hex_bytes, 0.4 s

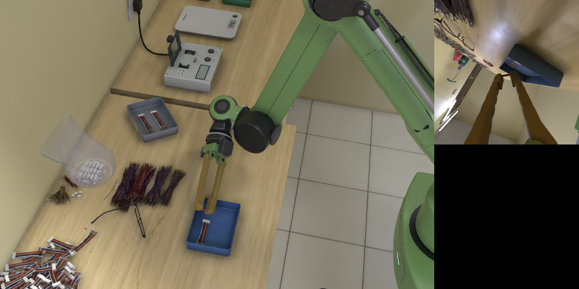R 8 1130 958, -19 43 -88, 78 61 13, 16. Camera 1189, 2 69 72, 100 -3 0

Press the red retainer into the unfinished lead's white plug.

80383581D82F7C3BB7DAE
